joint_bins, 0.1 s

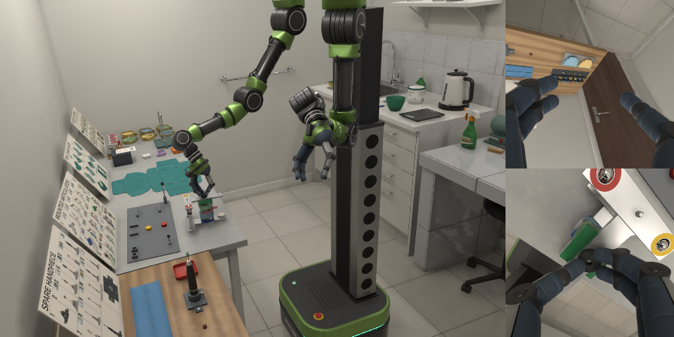R joints -12 32 47 34 -101 58, 581 -51 945, 0 0 -100, 70 -71 0, 10, tips 0 -14 143, 12 12 145, -12 13 145. L joints 36 -4 134 -45 -78 -108, 388 562 1228, 41 46 -79, -38 87 31, 67, tips 0 42 145, 12 -42 147, -12 -41 147. Torso joints 827. Base. Camera 859 1481 1705, -29 -87 -40, -94 34 -8

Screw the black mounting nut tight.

127 128 128 127 128 126 0 128 124 130 128 132 129 128 131 129 128 128 128 128 128 128 136 128 128 128 128 128 128 128 128 128 128 128 128 128
